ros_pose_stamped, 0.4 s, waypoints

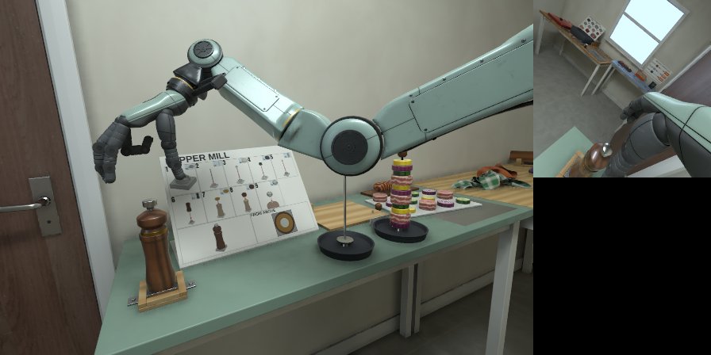R 809 134 256, 8 10 -99, 57 81 13, 104, tips 19 -6 148, 30 116 150, 8 118 150, -13 48 80. Base. Camera 404 488 325, 40 -90 -19, -92 -39 -6
pose: {position: {x: 0.8095, y: 0.1339, z: 0.2557}, orientation: {x: 0.299, y: 0.952, z: 0.061, w: 0.022}}
gripper: {position: 0.1040}
thumb: {thumb_x: 0.0191, thumb_y: -0.0061, thumb_z: 0.1485}
index: {index_x: 0.0302, index_y: 0.1156, index_z: 0.1501}
middle: {middle_x: 0.0083, middle_y: 0.1184, middle_z: 0.1500}
ring: {ring_x: -0.0133, ring_y: 0.0481, ring_z: 0.0799}
base: {forward: 0.0000, left: 0.0000, turn_left: 0.000}

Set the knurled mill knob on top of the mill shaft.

pose: {position: {x: 0.8099, y: 0.1338, z: 0.2518}, orientation: {x: 0.244, y: 0.969, z: 0.042, w: 0.015}}
gripper: {position: 0.0799}
thumb: {thumb_x: 0.0193, thumb_y: 0.0032, thumb_z: 0.1489}
index: {index_x: 0.0307, index_y: 0.0998, index_z: 0.1504}
middle: {middle_x: 0.0082, middle_y: 0.1003, middle_z: 0.1500}
ring: {ring_x: -0.0134, ring_y: 0.0482, ring_z: 0.0801}
base: {forward: 0.0004, left: 0.0000, turn_left: 0.000}
